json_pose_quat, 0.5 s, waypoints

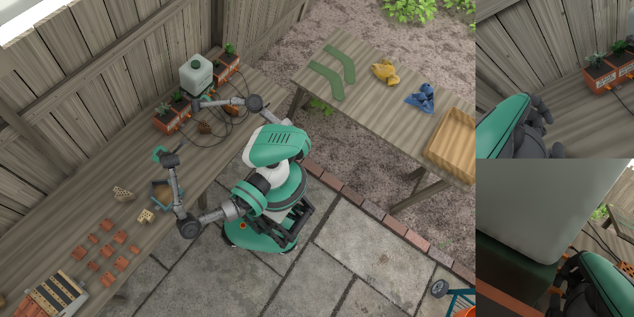R 703 -166 32, 21 -7 -97, 1 -100 7, 2, tips 16 35 105, 19 59 109, 7 45 63, -10 43 56, -22 42 51. L 510 302 305, -1 -23 -97, -100 0 1, 17, tips 17 -25 106, 17 -70 108, 6 -43 74, -10 -40 66, -22 -39 60. Base. Camera -59 664 1678, 20 -38 -91, -79 -61 8
{"right": {"position": [0.703, -0.166, 0.032], "rotation": [0.037, 0.994, 0.010, 0.107], "gripper": 0.002, "thumb": [0.016, 0.035, 0.105], "index": [0.019, 0.059, 0.109], "middle": [0.007, 0.045, 0.063], "ring": [-0.010, 0.043, 0.056], "little": [-0.022, 0.042, 0.051]}, "left": {"position": [0.510, 0.302, 0.305], "rotation": [0.086, 0.704, -0.700, 0.079], "gripper": 0.017, "thumb": [0.017, -0.025, 0.106], "index": [0.017, -0.070, 0.108], "middle": [0.006, -0.043, 0.074], "ring": [-0.010, -0.040, 0.066], "little": [-0.022, -0.039, 0.060]}, "base": [0.000, 0.000, 0.000]}

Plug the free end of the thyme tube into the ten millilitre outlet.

{"right": {"position": [0.684, -0.167, 0.028], "rotation": [0.036, 0.994, 0.010, 0.105], "gripper": 0.007, "thumb": [0.016, 0.033, 0.105], "index": [0.018, 0.064, 0.109], "ring": [-0.010, 0.042, 0.056]}, "left": {"position": [0.511, 0.302, 0.305], "thumb": [0.017, -0.024, 0.106], "little": [-0.021, -0.040, 0.060]}}
